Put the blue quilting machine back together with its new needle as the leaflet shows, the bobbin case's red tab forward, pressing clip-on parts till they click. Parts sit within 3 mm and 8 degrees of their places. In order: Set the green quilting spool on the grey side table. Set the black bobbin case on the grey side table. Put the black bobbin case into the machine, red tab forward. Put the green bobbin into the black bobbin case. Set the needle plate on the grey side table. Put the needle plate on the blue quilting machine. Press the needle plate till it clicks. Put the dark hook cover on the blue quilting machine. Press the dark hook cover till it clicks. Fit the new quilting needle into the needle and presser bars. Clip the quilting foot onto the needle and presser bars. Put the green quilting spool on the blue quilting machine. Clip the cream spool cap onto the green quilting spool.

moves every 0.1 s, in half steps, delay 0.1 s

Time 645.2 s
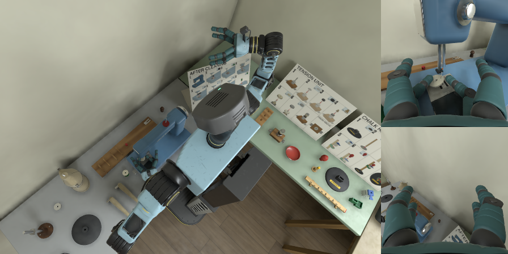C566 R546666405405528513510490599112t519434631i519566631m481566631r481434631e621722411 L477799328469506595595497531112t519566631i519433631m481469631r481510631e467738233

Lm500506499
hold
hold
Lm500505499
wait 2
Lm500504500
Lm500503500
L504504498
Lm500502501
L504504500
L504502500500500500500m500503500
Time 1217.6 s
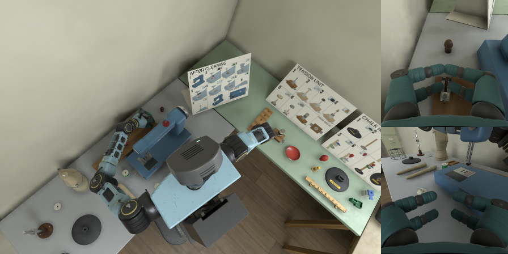C566 R516804315404526490489500599022t519481609i519519609m481519609r481482609e628753350 L479808394554557562575500434000t519506609i519493609m481491610r481515610e437763285

hold
Li500502498
L498498494
L490494485500498500500t500499499e484492487
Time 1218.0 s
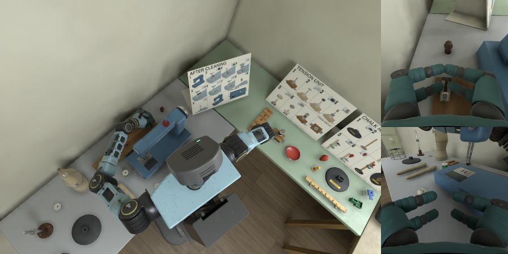C566 R516804315404526490489500599022t519481609i519519609m481519609r481482609e628753350 L479808394554557562575500434000t519506609i519493609m481491610r481515610e437763285

L480488472500494500500
L467484455499490498500
L460480443499488498500
L451476433501488497500i500501499
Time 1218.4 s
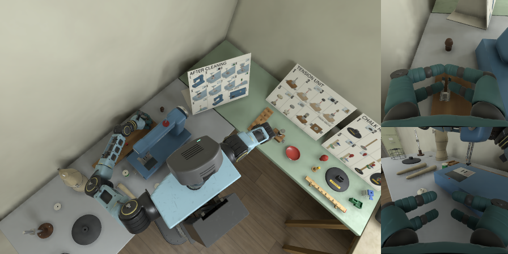C566 R516804315404526490489500599022t519481609i519519609m481519609r481482609e628753350 L475806389551557564578500438000t519506609i519493609m481491610r481515610e431762279

L450474430502488499500
L446474427502486499500
L446474427502486499500
L446476425501486497500
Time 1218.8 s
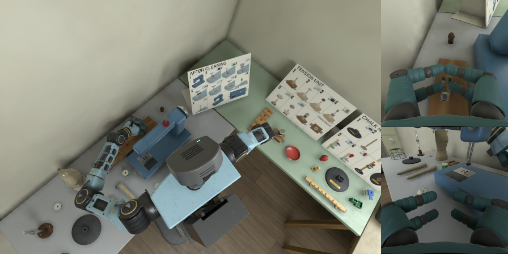C566 R515804315404526490489500599022t519481609i519519609m481519609r481482609e628753350 L467802379547556568582500443000t519506609i519493609m481491610r481515610e426760269

L446474427501486497500
L446476427502488499500
L446474427502488499500e474458420
L446474427502486499500
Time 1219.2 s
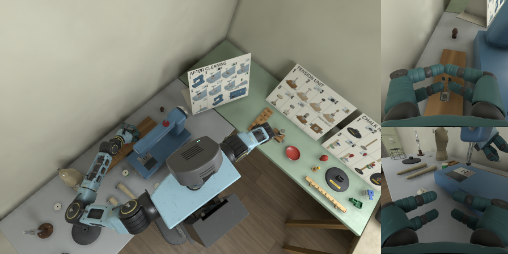C566 R515804315404526490489500599022t519481609i519519609m481519609r481482609e628753350 L457798366541555573587500451000t519506609i519493609m481491610r481515610e420755252

L446474427499486498500
L446474427500486500500
L446474427500486500500
L447474429502486499500
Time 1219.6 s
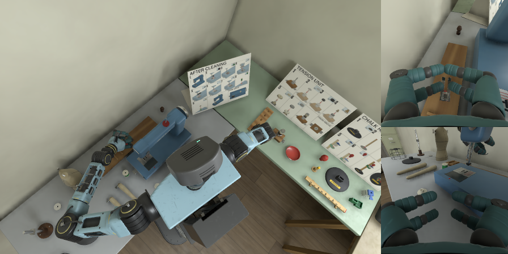C566 R515804315404526490489500599022t519481609i519519609m481519609r481482609e628753350 L448794355535555576591500458000t519506609i519493609m481491610r481515610e417747239

L450476430502486499500
L455478436502488499500
L460482445500490500500
L466484453500492500500
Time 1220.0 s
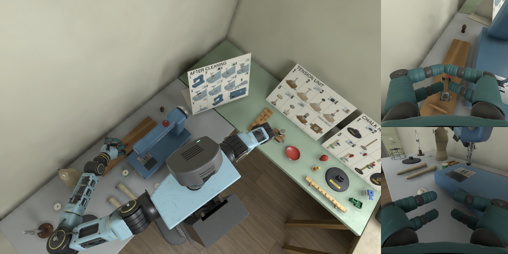C566 R515804314404526490489500599022t519481609i519519609m481519609r481482609e628753350 L440790344530554579594500465000t519506609i519493609m481491610r481515610e417737229

L475486465500492500500
L484492476
hold
hold
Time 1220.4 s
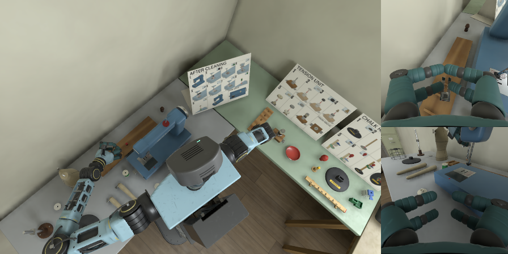C566 R515804314404526490489500599022t519481609i519519609m481519609r481482609e628753350 L437789340527554580595500468000t519506609i519493609m481491610r481515610e417732224

hold
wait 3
L504498500
hold
hold
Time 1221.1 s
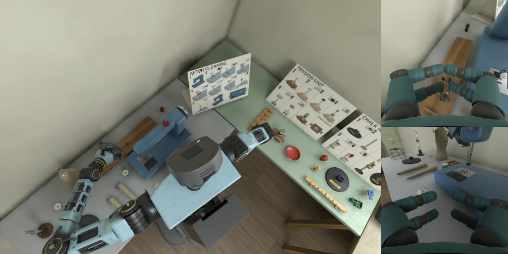C566 R515804314404526490489500599022t519481609i519519609m481519609r481482609e628753350 L437788340527554580595500468000t519506609i519493609m481491610r481515610e417732224

hold
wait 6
R502494499 L501494497
R502482499e500484500 L501482497e500482500
R502466499e500466500 L501464497e500464500
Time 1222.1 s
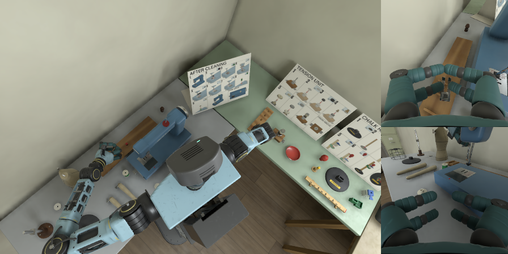C566 R515804315404526490489500599022t519481609i519519609m481519609r481482609e628753350 L437788340527554579595500468000t519506609i519493609m481491610r481515610e417732224

R502448499e500450500 L502446499e500448500
R501432497e503440501 L502432499e499440498
R501432497e503440501 L502434499e499440498
R501438497e502442499 L502438499e500442500
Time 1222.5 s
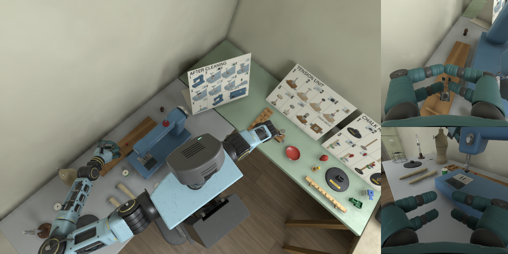C566 R515794315404527490489500599022t519481609i519519609m481519609r481482609e629744350 L437778340527554579595500468000t519506609i519493609m481491610r481515610e417723224

R502444499e500444500 L502442499e500444500
R502446499e500446500 L502444499e500446500
R502446499e500448500 L502446499e500446500
R501448497e500450500 L502448499e500448500
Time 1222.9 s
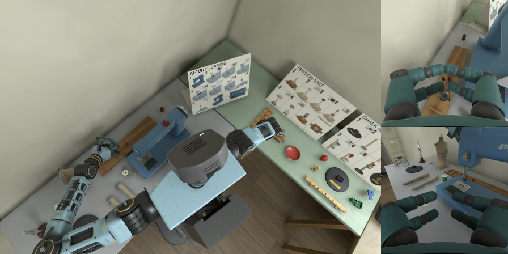C566 R515785315404527490489500599022t519481609i519519609m481519609r481482609e629735350 L437770340527554579595500468000t519506609i519493609m481491610r481515610e417714224

R501456497e497454499 L501456497e501452502
Re495466498 L501472497e501466502
hold
hold
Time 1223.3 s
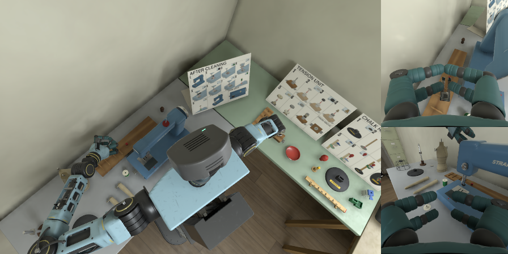C566 R515780314404526490489500599022t519481609i519519609m481519609r481482609e628730350 L437764340527554579595500468000t519506609i519493609m481491610r481515610e417709224

hold
hold
hold
R502498499 B497499502
B488496509
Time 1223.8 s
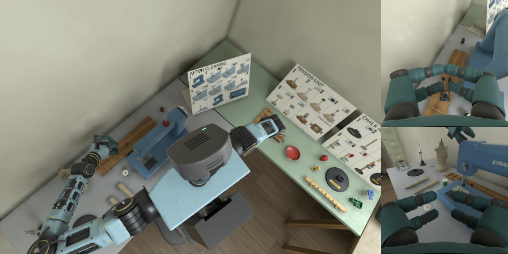C566 R515780314404527489489500599022t519481609i519519609m481519609r481482609e628729350 L437764340527554579595500468000t519506609i519493609m481491610r481515610e418708224

B473491520
B459486530
B449482538
B444480542
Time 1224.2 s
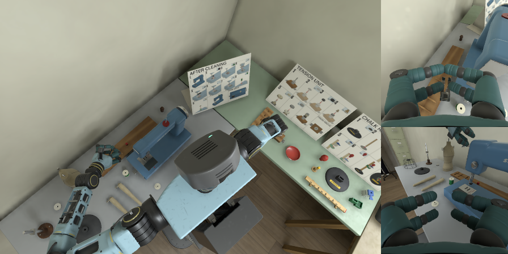C566 R525780303405527482481500598022t519481609i519519609m481519609r481482609e635728347 L444764322521554581597500475000t519506609i519493609m481491610r481515610e434707205

B443479542
B447481539
B456484533
B469489524
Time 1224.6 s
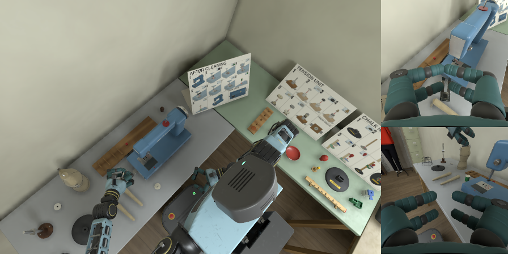C566 R539780289407526473472500596022t519481609i519519609m481519609r481482609e642729345 L458764300512554583599500485000t519506609i519493609m481491610r481515610e455708186

B484494512
L493504505
hold
hold
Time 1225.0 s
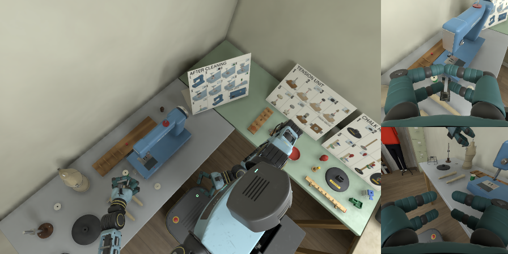C566 R544780286408526470469500595022t519481609i519519609m481519609r481482609e646729344 L462764294509554583599500489000t519506609i519493609m481491610r481515610e466708178

hold
hold
hold
hold
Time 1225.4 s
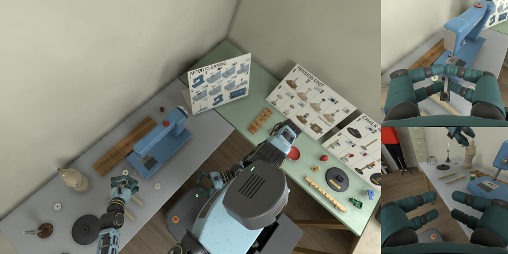C566 R543780286408526470469500595022t519481609i519519609m481519609r481482609e646729344 L461764294510554583599500488000t519506609i519493609m481491610r481515610e466708178

hold
hold
hold
hold
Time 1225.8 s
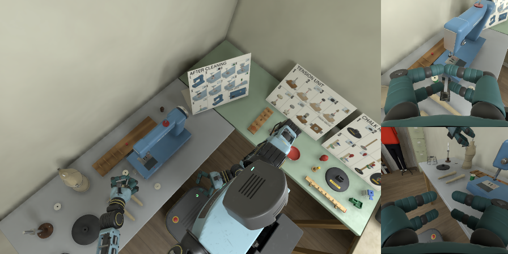C566 R543780286408527470469500595022t519481609i519519609m481519609r481482609e646729344 L461764295510554583599500489000t519506609i519493609m481491610r481515610e466708178

hold
hold
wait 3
L513506501500506500500
L526516505500512500500
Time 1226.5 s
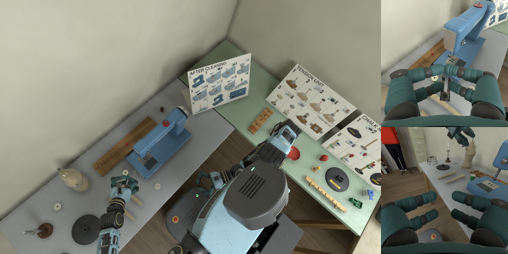C566 R543780286408526470469500595022t519481609i519519609m481519609r481482609e646729344 L461764295510554583599500489000t519506609i519493609m481491610r481515610e466708178

L542528509500520500500
L554538510500526500500
L565544512500530500500
L570548513498532501500
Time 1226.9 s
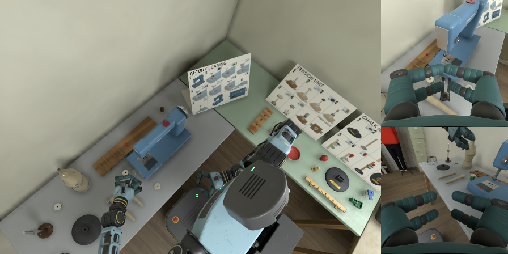C566 R543780286408526470469500595022t519481609i519519609m481519609r481482609e646729344 L468769296519554582598500478000t519506609i519493609m481491610r481515610e466713180

L573548514498534501500
L573550514498534501500
L572550512498534501500
L572550512498534501500
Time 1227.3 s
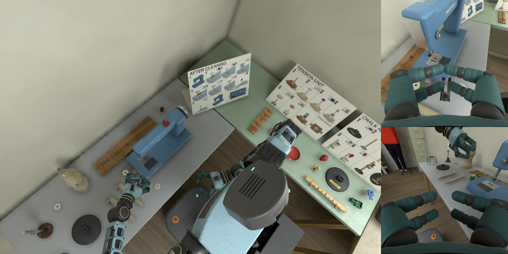C566 R543780286408527470469500595022t519481609i519519609m481519609r481482609e646729344 L479777298533555577592500460000t519506609i519493609m481491610r481515610e466721185

L572550512498534501500
L572552512498534501500
L570550513500534500500
L571550510500534500500
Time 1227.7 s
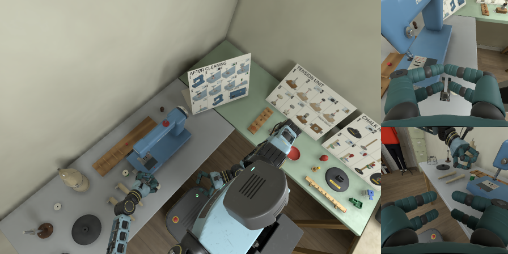C566 R543780286408527470469500595022t519481609i519519609m481519609r481482609e646729344 L491785300547556569583500444000t519506609i519493609m481491610r481515610e467730191

L569550511498534501500
L569550511499534503500
L568552513499534503500
L568552513499534503500
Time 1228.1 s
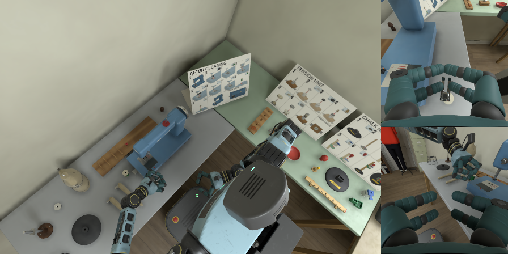C566 R543780286408527470469500595022t519481609i519519609m481519609r481482609e646729344 L502793302559556559571500429000t519506609i519493609m481491610r481515610e469737199

L566552514499534503500
L564552515499534503500
L561554516498534501500
L557554518498534501500e519530574
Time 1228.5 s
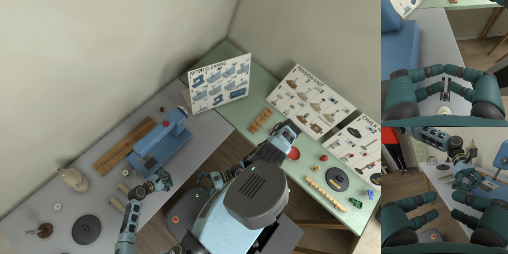C566 R543780286408526470469500595022t519481609i519519609m481519609r481482609e646729344 L511801304567556548558500419000t519506609i519493609m481491610r481515610e471742206

L552550518498532501500
L546544518501528502500
L538538515501522502500
L531532511501518502500
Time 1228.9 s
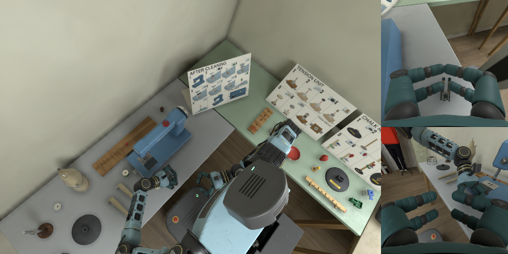C566 R543780286408526470469500595022t519481609i519519609m481519609r481482609e646729344 L521810307575557534541500409000t519506609i519493609m481491610r481515610e476748220

L520526507
L510522503
L504520498
L501518497
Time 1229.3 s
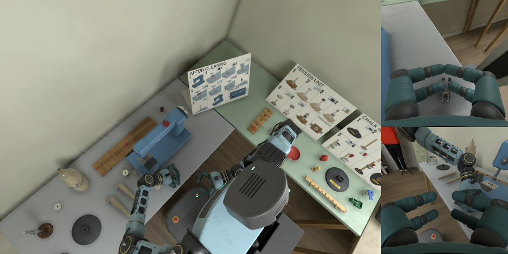C566 R543780286408526470469500595022t519481609i519519609m481519609r481482609e646729344 L524814309577557529535500406000t519506609i519493609m481491610r481515610e478749224

hold
hold
hold
hold
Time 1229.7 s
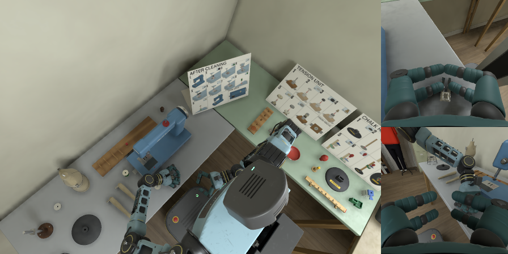C566 R543780286408526470469500595022t519481609i519519609m481519609r481482609e646729344 L524816308577557529535500406000t519506609i519493609m481491610r481515610e479750225

Lt500500499i500501499m500502498r500497498
Lt500506500i500495500m500497499r500500498
Lt500512501i500489501m500492500r500503499
Lt500513501i500488501m500490500r500504500
Li500491500r500505500
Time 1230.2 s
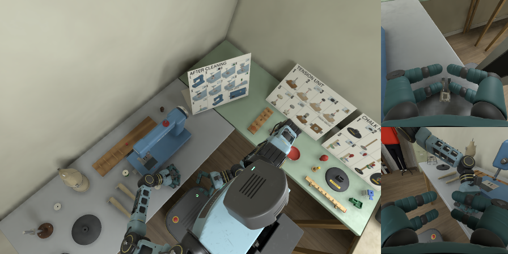C566 R543780286408526470469500595022t519481609i519519609m481519609r481482609e646729344 L524817308577557529535500406015t519516609i519485609m481486609r481516609e479750225

Lt500503500i500496500m500494500
Lm500496500r500503500
Lm500497500r500501500
hold
Lr500499500
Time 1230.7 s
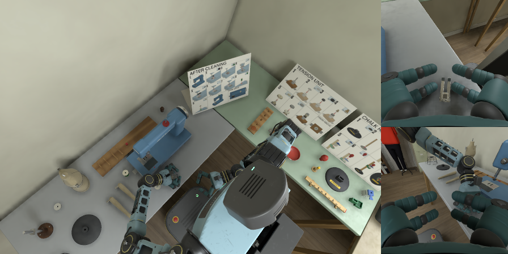C566 R543780286408526470469500595022t519481609i519519609m481519609r481482609e646729344 L524817308577557529535500406022t519519609i519481609m481479609r481519609e479750225

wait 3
Lm500501500
L499500498
hold
Lm500501500
hold
hold
L499488498
L499476498
L499460498
L501454497
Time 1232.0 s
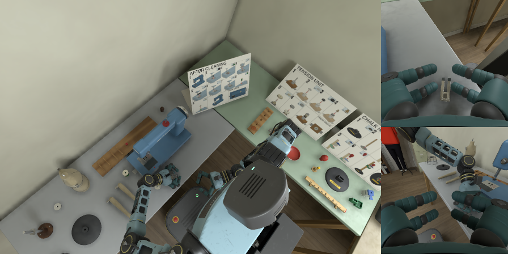C566 R543780286408526470469500595022t519481609i519519609m481519609r481482609e646729344 L524815308577557529535500406022t519519609i519481609m481480609r481519609e478750224

L502462499
hold
hold
hold
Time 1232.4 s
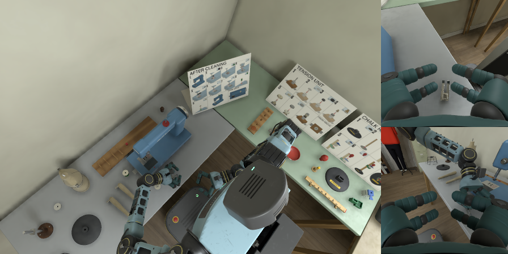C566 R543780286408526470469500595022t519481609i519519609m481519609r481482609e646729344 L524809308577557529535500406022t519519609i519481609m481481609r481519609e476748222

hold
hold
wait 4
L490488491501492497500
L477476486502484495500
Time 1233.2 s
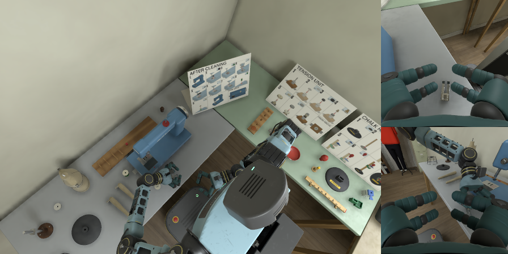C566 R543780286408526470469500595022t519481609i519519609m481519609r481482609e646729344 L524809308577557530536500407022t519519609i519481609m481481609r481519609e476748222

L458464481503472492500
R496504500 L443458482505464491500
R471528518502502495500 L429458486506458489500
R440554539503504490500 L420462494508456488500e488478434
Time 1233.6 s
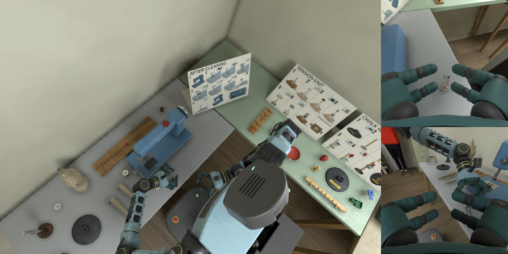C566 R543780286408526470469500595022t519481609i519519609m481519609r481482609e646729344 L517804306573554541549500413022t519519609i519481609m481481609r481519609e474746214

R417576555505504485500 L414470501510456487500
R406586562504504483500 L408476507511454489500
R405590564506504483500 L403482511511454489500
R407590564504506483500 L400486515511454489500
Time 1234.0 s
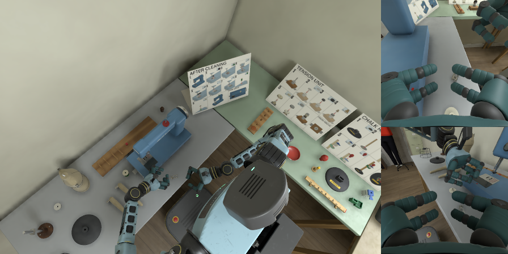C566 R530792295410534472470500595022t519481609i519519609m481519609r481482609e641737342 L503799307564547561569500427022t519519609i519481609m481481609r481519609e472743205

R412596555505504485500 L399490517513456490500
R420596541504504488500 L398492520513456490500
R443572525 L401492521514454492500
R470542512502502495500 L400494519514454492500
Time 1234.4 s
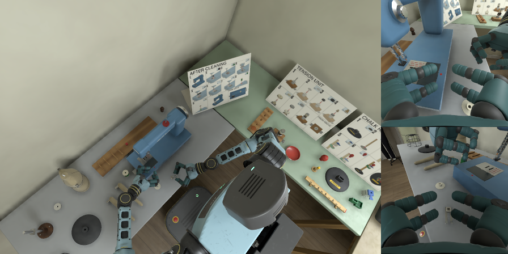C566 R516807303412540475472500596022t519481609i519519609m481519609r481482609e628747341 L486797311550539577584500446022t519519609i519481609m481481609r481519609e474744200

L400494519517454493500
L402492518517454495500
L402492520517454495500e525524509
L402494518516454498500
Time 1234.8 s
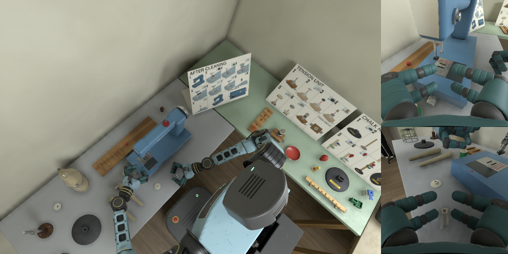C566 R513811304413542475473500596022t519481609i519519609m481519609r481482609e624750340 L470796314531530590595500468022t519519609i519481609m481481609r481519609e478747200

L404494518516456498500
L411494515516460498500
L424494514514466498500
L439496510513472499500
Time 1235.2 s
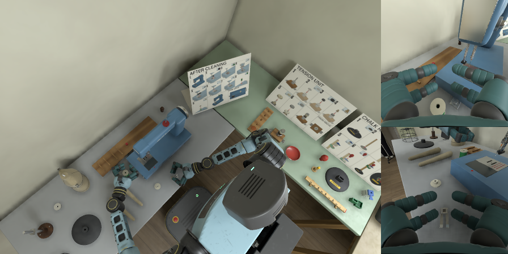C566 R513811304413542475473500596022t519481609i519519609m481519609r481482609e624749340 L454794317510522597599500490022t519519609i519481609m481481609r481519609e482751202

L462496507507480501500
L482498503
hold
hold
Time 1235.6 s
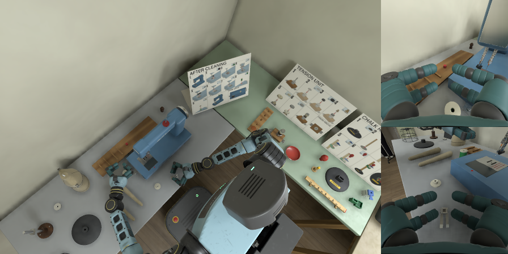C566 R513811304413542475473500596022t519481609i519519609m481519609r481482609e624749340 L447794318500518598600500500022t519519609i519481609m481481609r481519609e485754205

hold
hold
hold
L503498501
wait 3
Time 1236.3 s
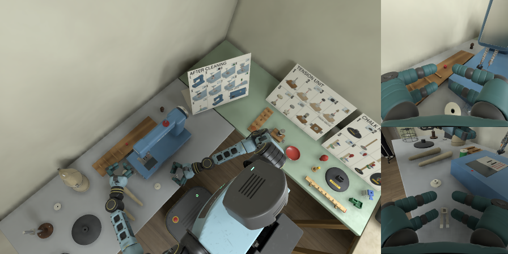C566 R513811304413542475473500596022t519481609i519519609m481519609r481482609e624749340 L447794319499518598600500501022t519519609i519481609m481481609r481519609e486754205

L502498499
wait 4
R501512497
R502526495
R502532495
R505530496
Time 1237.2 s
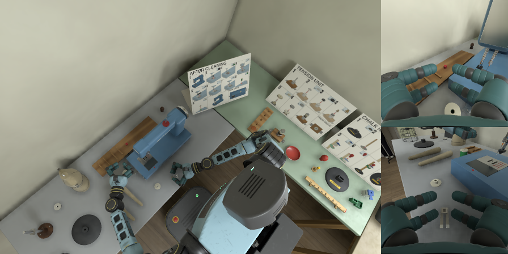C566 R513813304413542475473500596022t519481609i519519609m481519609r481482609e625753334 L447794319499518598600500501022t519519609i519481609m481481609r481519609e486754205

R506522500
R504512500
hold
hold
